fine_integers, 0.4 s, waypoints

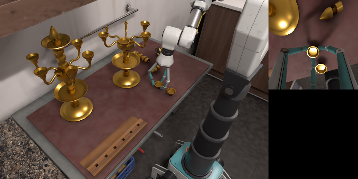R 347 38 38, 5 9 -99, -77 -63 -10, 40, tips 0 -26 199, 23 13 199, -23 13 199. Base. Camera -116 705 791, 50 -51 -70, -71 -70 1
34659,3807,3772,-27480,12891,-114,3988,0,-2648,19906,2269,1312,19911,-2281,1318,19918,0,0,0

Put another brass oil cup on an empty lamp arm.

35442,2295,7145,-27421,13010,-110,2290,0,-1095,19459,16,43,19142,-19,-63,19144,10,13,-1
